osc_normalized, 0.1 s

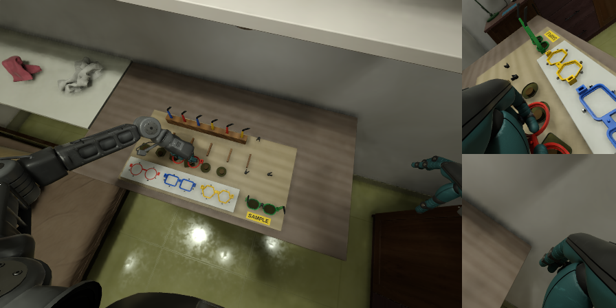R 449 -409 341, 0 0 -100, 100 0 0, 96, tips 15 -12 123, 21 106 124, 4 106 125, -13 107 122. L 414 273 63, -1 1 -100, -1 100 1, 9, tips 18 -30 107, 18 -63 108, 7 -45 63, -10 -42 56. Base. Head 17 69. Camera 213 17 821, 35 11 -93, 30 -96 0

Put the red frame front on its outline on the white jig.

[0.000, 0.000, 0.000, 0.000, 0.000, 0.000, -1.00, 0.000, 0.000, 0.000, 0.000, 0.000, 0.000, 0.000, 0.000, 0.000, 0.000, 0.000, 0.000, -0.073, 0.140, -0.008, 0.000, -0.005, -0.013, 1.00, 0.000, 0.000, 0.000, 0.000, 0.000, 0.000, 0.000, 0.000, 0.000, 0.000, 0.000, 0.000, 0.000, 0.000, 0.000, 0.000, 0.000]
